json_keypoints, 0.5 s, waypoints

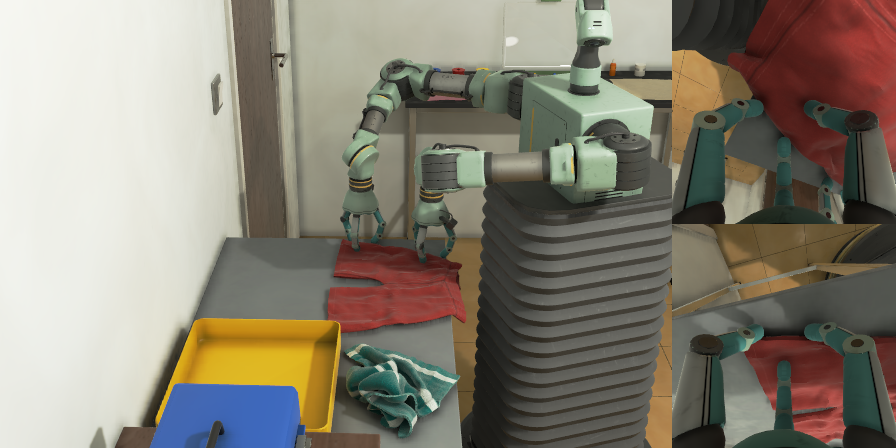R 455 -306 822, 2 3 -100, -47 88 2, 54, tips 0 -35 146, 31 18 146, -30 17 146. L 306 -191 822, 3 3 -100, 72 70 4, 54, tips 0 34 146, 30 -18 146, -31 -18 146. Base. Camera 1017 1650 1891, -22 -87 -45, -97 26 -2
{"right": {"points": [452.1, -310.1, 941.7, 471.9, -339.0, 821.1, 437.2, -274.0, 822.4], "thumb": [0.0, -34.7, 146.4], "index": [30.6, 17.6, 146.3], "middle": [-29.8, 17.4, 146.4]}, "left": {"points": [302.9, -194.3, 942.0, 332.6, -164.8, 823.6, 279.6, -216.3, 820.5], "thumb": [0.0, 34.5, 146.3], "index": [30.5, -17.6, 146.3], "middle": [-30.6, -17.6, 146.2]}, "base": [0.0, 0.0, 0.000]}

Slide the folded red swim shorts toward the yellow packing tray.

{"right": {"points": [452.4, -309.6, 934.3, 472.4, -338.6, 813.8, 437.5, -273.4, 815.0], "thumb": [0.0, -34.7, 146.5], "index": [30.4, 17.4, 146.3], "middle": [-30.1, 17.5, 146.4]}, "left": {"points": [302.9, -193.9, 934.9, 332.7, -164.3, 816.6, 279.5, -215.8, 813.5], "thumb": [0.0, 34.4, 146.4], "index": [30.7, -17.1, 146.3], "middle": [-30.4, -17.4, 146.2]}, "base": [0.0, 0.2, 0.000]}
